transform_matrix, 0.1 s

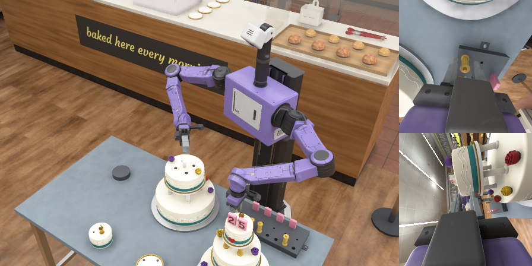R 461 -42 941, 52 85 0, 0 0 -100, 22. L 444 299 794, 0 0 -100, -95 -32 0, 36. Base. Camera 1330 1168 2202, -48 -62 -62, -79 61 1
right matrix: 0.852 -0.001 0.523 0.461 -0.523 0.004 0.852 -0.042 -0.002 -1.000 0.003 0.941; gripper: 0.022
left matrix: 0.324 -0.946 0.002 0.444 -0.946 -0.324 -0.003 0.299 0.004 -0.001 -1.000 0.794; gripper: 0.036
base: 0.000 0.000 0.000

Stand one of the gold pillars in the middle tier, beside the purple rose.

right matrix: 0.852 0.000 0.523 0.461 -0.523 0.004 0.852 -0.042 -0.002 -1.000 0.003 0.941
left matrix: 0.324 -0.946 0.003 0.444 -0.946 -0.324 -0.004 0.299 0.004 -0.001 -1.000 0.794; gripper: 0.000
